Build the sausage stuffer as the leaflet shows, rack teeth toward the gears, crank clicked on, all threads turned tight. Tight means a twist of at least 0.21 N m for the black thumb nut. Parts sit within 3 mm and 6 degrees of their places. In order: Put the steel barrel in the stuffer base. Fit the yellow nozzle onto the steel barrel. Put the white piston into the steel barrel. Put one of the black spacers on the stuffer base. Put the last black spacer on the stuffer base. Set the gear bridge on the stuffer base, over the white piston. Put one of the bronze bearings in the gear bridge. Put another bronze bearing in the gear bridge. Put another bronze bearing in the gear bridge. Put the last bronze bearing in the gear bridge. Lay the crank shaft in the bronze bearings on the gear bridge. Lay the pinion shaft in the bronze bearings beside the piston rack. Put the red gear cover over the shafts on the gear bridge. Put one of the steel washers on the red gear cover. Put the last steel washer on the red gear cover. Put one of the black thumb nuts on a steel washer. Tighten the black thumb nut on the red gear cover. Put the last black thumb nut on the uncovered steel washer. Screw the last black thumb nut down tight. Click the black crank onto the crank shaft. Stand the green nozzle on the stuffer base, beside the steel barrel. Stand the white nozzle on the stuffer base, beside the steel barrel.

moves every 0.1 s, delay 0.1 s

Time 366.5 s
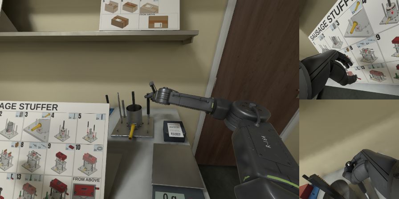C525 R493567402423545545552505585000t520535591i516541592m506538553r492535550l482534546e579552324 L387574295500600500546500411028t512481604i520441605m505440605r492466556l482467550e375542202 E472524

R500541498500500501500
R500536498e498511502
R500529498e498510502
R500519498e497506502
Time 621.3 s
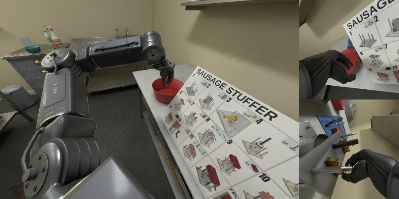C541 R684575260547583529472483594021t513522605i520556605m505556605r492534555l482533550e615554181 L518568358500600499435499424021t512477605i520444606m505444606r492466555l482467550e428538335 E541540

hold
hold
hold
hold
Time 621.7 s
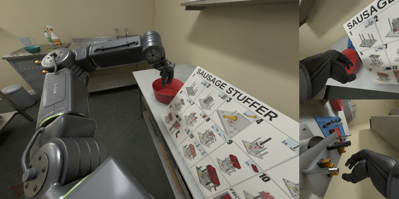C541 R684571260547583529472483594021t512522605i520556605m505556605r492534555l482533550e615552182 L518568358500600499435499424021t512477605i520444606m505444606r492466555l482467550e428537335 E541540

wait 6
Lt500503501i500496501m500502498
Lt500513502i498486502m499512489
Lt500524500i497475500m499518475
Lt500528498i494473497m500515465
Lt501521497m501506473
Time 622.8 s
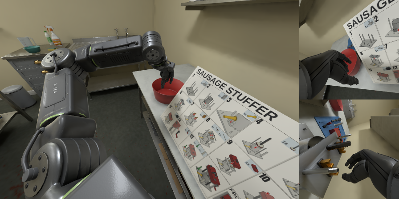C541 R684571260547583529472483594021t512522605i520556605m505556605r492534555l482533550e615552182 L518568358500600499435499424039t512494606i518424607m504460587r492466555l482467550e428537335 E541540

Li496491497m501501483
hold
Lm500501496
hold
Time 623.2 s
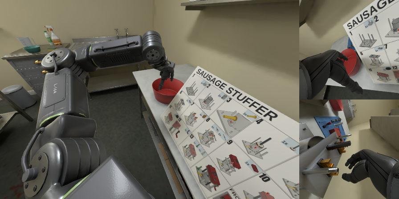C541 R684571260547583529472483594021t512522605i520556605m505556605r492534555l482533550e615552182 L518568358500600499435499424060t513510603i513411604m505463563r492466555l482467550e428537335 E541540

Lt500501500
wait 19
R498497500 L499497499t500498501i500502501
R495492503499504502500 L499486499t500492501i500511498e502490498
R490485506499508505500 L499472499t500490498i500517490e503480495
R485477510499514509500 L499455499t500489493i500515488e506468491
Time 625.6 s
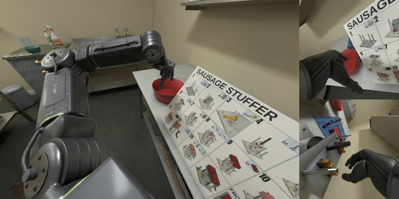C541 R684570260547584529473483595021t512522605i520556605m505556605r492534555l482533550e615552182 L518567358500600499435499424056t513508604i513415605m505464562r492466555l482467550e428537335 E541540

R480471512499517511500 L499443500t499488487i500510489e508460487
R477467514499520513500 L499442499t500489489i500503496e508460485
R475466515499521513500 L498449499t499494493i500503498e508467487
R473469515499521513500 L498466499t500497497i500502500
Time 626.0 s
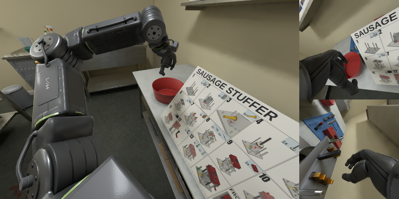C541 R679562264541589520491482598021t512522605i520556605m505556605r492534555l482533550e615548182 L518551358500600499435499424031t513492593i513432592m505464562r492466555l482467550e430526332 E541540

R469473514499521513500 Lt500499500i500503500
R462482512499521514500e497484501 Lt500497499i500505499m500500499r500500499l501500499
R455491510499521514500 Lt500498500i500501500m500499500r500500501l501500500
R446503506499521514500 Li500499500
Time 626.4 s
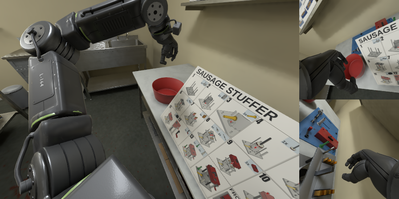C541 R669554268531595510517484597021t512522605i520556605m505556605r492534555l482533550e614542184 L518543358500600499435499424026t513488591i513436591m505464562r492466555l482467550e431521329 E541540

R440513503499520513500 Lm500500501
R435520501499519513500
R433524500499519513500 Lr500500499
R432525500499519513500
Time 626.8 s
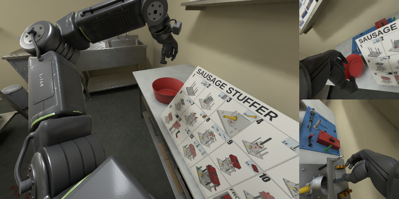C541 R650557270519598503540489591021t512522605i520556605m505556605r492534555l482533550e613541180 L518543358500600499435499424025t513487591i513435591m505463563r492466556l482467550e431521329 E541540

R434525500499518513500e499498497
R441523500499516511500e499494500
R451519499499513510500e498489502
R467512499499509507500e498489502
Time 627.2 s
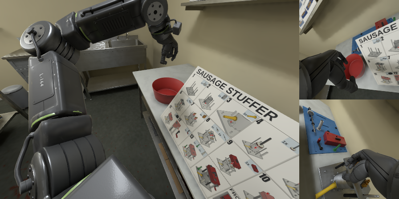C541 R629565270506600500559496581021t512522605i520556605m505556605r492534555l482533550e613541178 L518543358500600499435499424025t513487591i513435591m505463563r492466555l482467550e431521329 E541540

hold
R493502499
hold
hold
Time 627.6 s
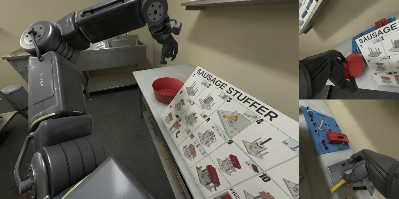C541 R621568270500600499565500576021t512522605i520556605m505556605r492534555l482533550e612539178 L518543358500600499435499424025t513487591i513435591m505463563r492466555l482467550e431521329 E541540

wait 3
L498500500
R500500498
hold
hold
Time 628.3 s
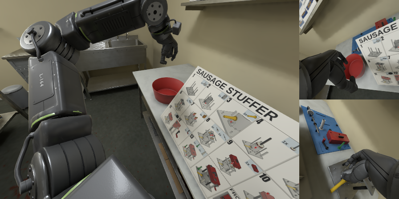C541 R621568270500600499565501576021t512522605i520556605m505556605r492534555l482533550e612539178 L518543358500600499435499424025t513487591i513435591m505463563r492466555l482467550e431521329 E541540

hold
hold
R499497500 L499497499
R499492500e500493501 L499492499e501492500
R499483499e500484501 L499483499e501484500
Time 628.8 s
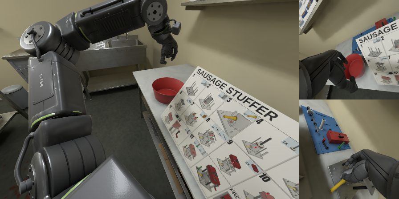C541 R621568270500600499565501576021t512522605i520556605m505556605r492534555l482533550e612539178 L518543358500600499435499424025t513487591i513435591m505463563r492466555l482467550e431521329 E541540

R499475499e500477501 L499475499e502476500
R499469499e500473501 L499469499e502473500
R499469499e500473501 L499469499e502473500
R499471499e500474501 L499471499e502474501
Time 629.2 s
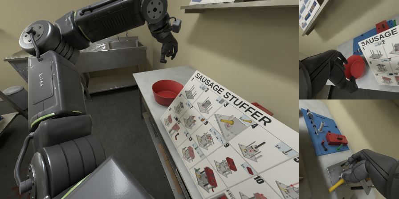C541 R621567270500600499565501576021t512522605i520556605m505556605r492534555l482533550e612539178 L518541358500600499435499424025t513487591i513435591m505463563r492466555l482467550e431522329 E541540

R499473499e500474501 L499474499e501474501
R499473499e500473501 L499474499e501473501
R500473499e500473501 L499473499e501472500
R500473499e500473501 L499473499e501473500
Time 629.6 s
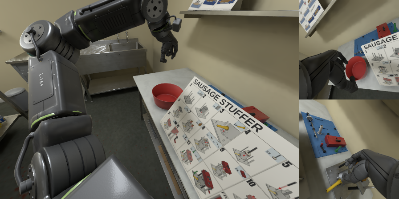C541 R621566270500600499565501576021t512522605i520556605m505556605r492534555l482533550e612539178 L518541358500600499435499424025t513487591i513435591m505463563r492466555l482467550e431522329 E541540

R499475499e500474500 L499474499e501474501
R499480499e501475500 L500479499e500476502
R499487499 Le500483501
hold
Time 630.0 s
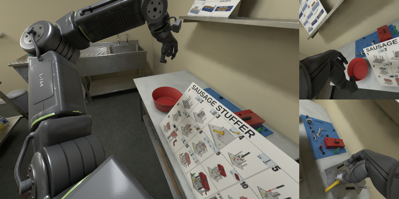C541 R621567270500600499565501576021t512522605i520556605m505556605r492534555l482533550e612539178 L518542358500600499435499424025t513487591i513435591m505463563r492466555l482467550e431522329 E541540

hold
L499498499
hold
hold
B501504496
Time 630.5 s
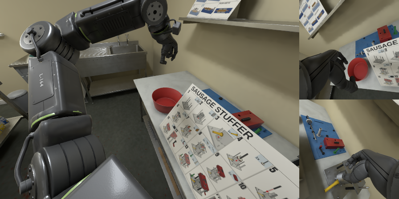C541 R621568270500600499565501576021t512522605i520556605m505556605r492534555l482533550e612539178 L518543358500600499435499424025t513487591i513435591m505463563r492466555l482467550e431521329 E541540

B506514485
B513527471
B519540458
B523548449
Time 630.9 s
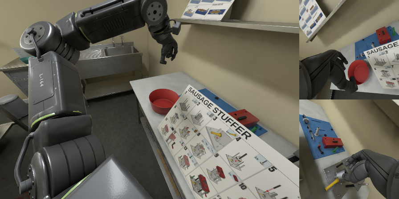C540 R621568271500600500565501576021t512522605i520556605m505556605r492534555l482533550e613539180 L518542359500600500435500424025t513487591i513435591m505463563r492466555l482467550e430521329 E540540

R497499504 B525551446
B524548449
B520540456
B514529468
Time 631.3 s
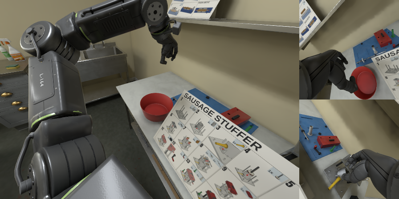C541 R621568270500600499565501576021t512522605i520556605m505556605r492534555l482533550e615539177 L518543358500600499435499424025t513487591i513435591m505463563r492466555l482467550e431521325 E541540

B507515483
B503509490
B503517484
B506531470
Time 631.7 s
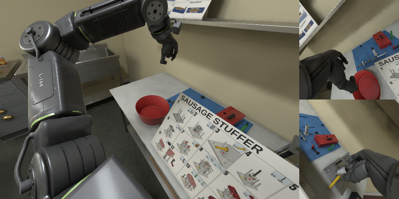C540 R621568270500600499565501576021t512522605i520556605m505556605r492534555l482533550e612539178 L518542358500600499435499424025t513487591i513435591m505463563r492466555l482467550e430521328 E541540

B508544458
B510551450
B511554448
B511550451
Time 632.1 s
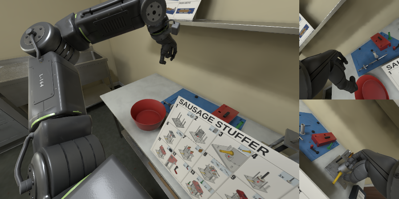C541 R621568271500600499565501576021t512522605i520556605m505556605r492534555l482533550e616538179 L518543359500600499435499424025t513487591i513435591m505463563r492466555l482467550e431521326 E541540

B508542459
B506529471
B503514486
B501509491
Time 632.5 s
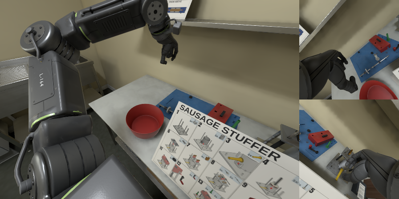C541 R622568269500600499565501576021t512522605i520556605m505556605r492534555l482533550e614539177 L519543358500600499435499424025t513487591i513435591m505463563r492466555l482467550e432521327 E541540

B501518483
B502532468
B503544457
B504552451
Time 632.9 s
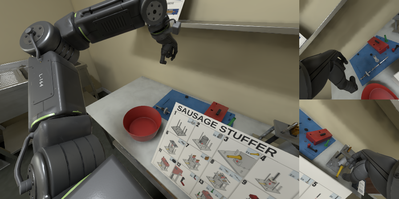C540 R620568271499600500565501576021t512522605i520556605m505556605r492534555l482533550e613539181 L518542359499600500435499424025t513487591i513435591m505463563r492466555l482467550e429521329 E540540

B505554449
B505550452
B504541460
B502529472
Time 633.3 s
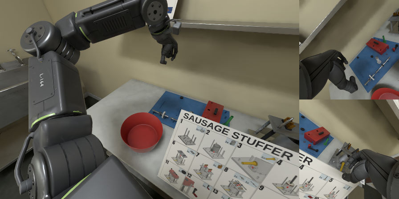C541 R622568270500600499565501576021t512522605i520556605m505556605r492534555l482533550e616539177 L518543358500600499435499424025t513487591i513435591m505463563r492466555l482467550e433521326 E541540

B501514486
hold
hold
hold
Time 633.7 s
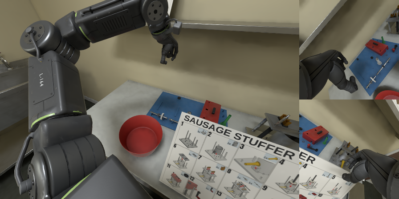C541 R621568270500600499565501576021t512522605i520556605m505556605r492534555l482533550e613539177 L518543358500600499435499424025t513487591i513435591m505463563r492466555l482467550e432521329 E541540

hold
hold
hold
hold
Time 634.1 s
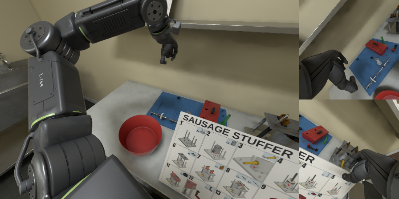C541 R621568270500600499565501576021t512522605i520556605m505556605r492534555l482533550e612539178 L518543358500600499435499424025t513487591i513435591m505463563r492466555l482467550e431521329 E541540

hold
L505510504501499499500
L510523511502499499500
L516539519503498498500
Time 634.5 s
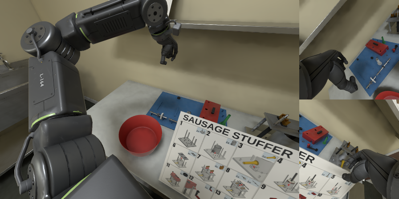C540 R621568270500600499565501576021t512522605i520556605m505556605r492534555l482533550e612539178 L519544359500600500435500424025t513487591i513435591m505464563r492466555l482467550e431521330 E541540

L521549524504497497500
L524555526505497497500e516512513
L525558527505497496500e519511513
L525559527506497496500e522517515
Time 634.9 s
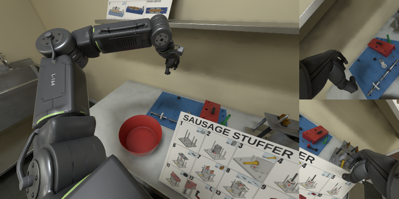C541 R621568270500600499565501576021t512522605i520556605m505556605r492534555l482533550e612539178 L526559367502600504437504422025t513487591i513435591m505464563r492466555l482467550e435525333 E541540

L526559528506497496500e524522517
L526559528506497496500
L526559528506497496500
L526561526506497496500
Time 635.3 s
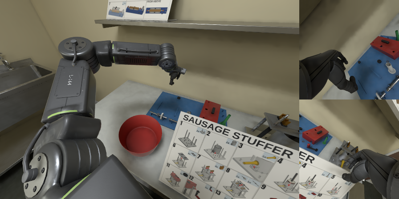C541 R621568270500600499565501576021t512522605i520556605m505556605r492534555l482533550e612539178 L535578377506599509440511420025t513487591i513435591m505464563r492466555l482467550e442530338 E541540

L526562523506497495500
L524563514507496495500e534528512
L523564502507496495500e532530510
L520564487508495494500e529532508
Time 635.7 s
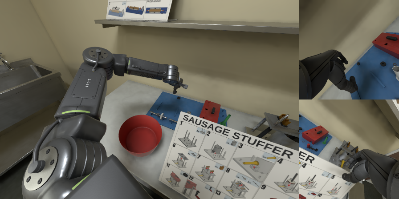C541 R621568270500600499565501576021t512522605i520556605m505556605r492534555l482533550e612539178 L543598384509598516444518419025t513487591i513435591m505464563r492466555l482467550e452538342 E541540

L517562474508495494500
L514559463509495494500
L512556457508495494500
Re501500502 L512555453508496494500e530540500
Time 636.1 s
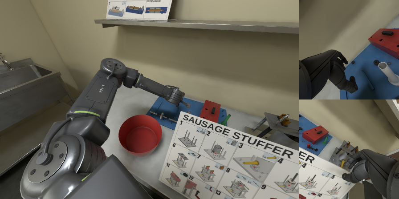C541 R621568270500600499565501576021t512522605i520556605m505556605r492534555l482533550e612539178 L549618376513596525450528418025t513487591i513435591m505464563r492466555l482467550e461549345 E541540

L511553453508496494500e534541497
L509547457507496495500e532538495
L507539464506497496500e526534494
L504525476504498497500e518523495
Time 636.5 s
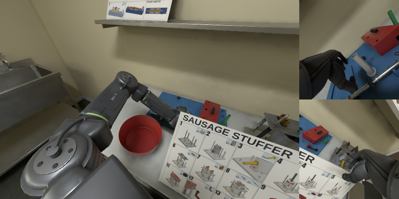C541 R621568270500600499565501576021t512522605i520556605m505556605r492534555l482533550e612539178 L552635363517592534456538419025t513487591i513435591m505464563r492466555l482467550e470562344 E541540

hold
hold
hold
hold
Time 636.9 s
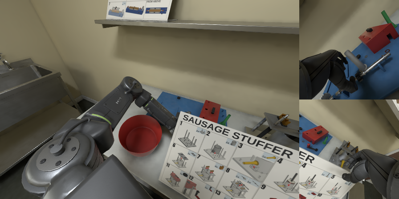C541 R621568270500600499565501576021t512522605i520556605m505556605r492534555l482533550e612539178 L553640358519591537458541419025t513487591i513435591m505464563r492466555l482467550e475567343 E541540

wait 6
L501513501
L502526502
L502533502499500500500
L500531501e510518494
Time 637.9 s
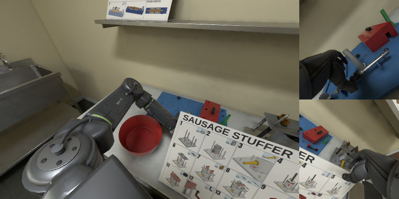C541 R621568270500600499565501576021t512522605i520556605m505556605r492534555l482533550e612539178 L554643359519591537458541419025t513487591i513435591m505464563r492466555l482467550e476570343 E541540

L499520500
L499510499
hold
hold
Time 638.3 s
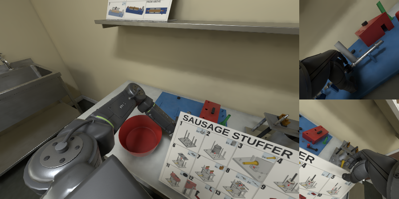C541 R621568270500600499565501576021t512522605i520556605m505556605r492534555l482533550e612539178 L554651359519592536458540419025t513487591i513435591m505464562r492466555l482467550e478574341 E541540

hold
hold
Lt501495499i501505500
hold
Lt501496500i501505500
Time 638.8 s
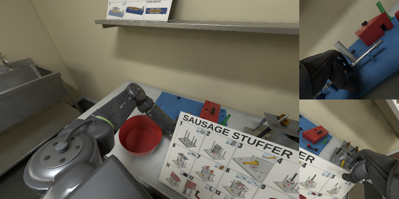C541 R621568270500600499565501576021t512522605i520556605m505556605r492534555l482533550e612539178 L554651359519592536458540419022t513485590i514437591m505463562r492466555l482467550e478574341 E541540

Li500505500
Lt500499500i500505500
Lt500498500i500505500
Lt500497500i500505500
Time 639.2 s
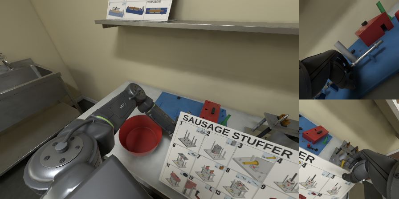C541 R621568270500600499565501576021t512522605i520556605m505556605r492534555l482533550e612539178 L554651359519592536458540419016t514482590i514443591m505463562r492466555l482467550e478574341 E541540

Lt500496500i500505500
Lt501496500i501505500
Lt501496500i501505500
Lt500496500i500499500
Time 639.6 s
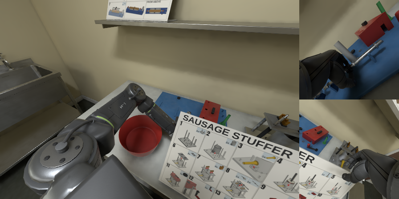C541 R621568270500600499565501576021t512522605i520556605m505556605r492534555l482533550e612539178 L554651359519592536458540419009t514478591i515448592m505463562r492466555l482467550e478574341 E541540

Lt500499499i500502499
Lt500495497i501507496m500500498r500500498l500500498
Lt501491495i502512494
Lt501490496i502512494m500500497r500500497
